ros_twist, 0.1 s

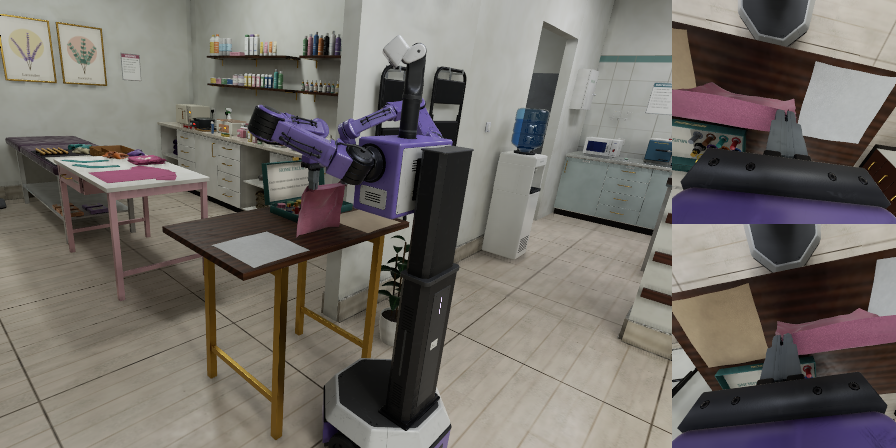R 368 -60 225, 1 0 -100, 0 100 0, 2. L 370 122 225, 1 0 -100, 0 100 0, 2. Base. Camera -735 1213 579, 63 -71 -31, -73 -68 7

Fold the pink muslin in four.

right_twist: {linear: {x: -0.027, y: 0.000, z: 0.085}, angular: {x: 0.00, y: 0.00, z: 0.00}}
right_gripper: {position: 0.004}
left_twist: {linear: {x: -0.029, y: -0.001, z: 0.078}, angular: {x: 0.00, y: 0.00, z: 0.00}}
left_gripper: {position: 0.000}
cmd_vel: {linear: {x: 0.000, y: 0.000}, angular: {z: 0.00}}
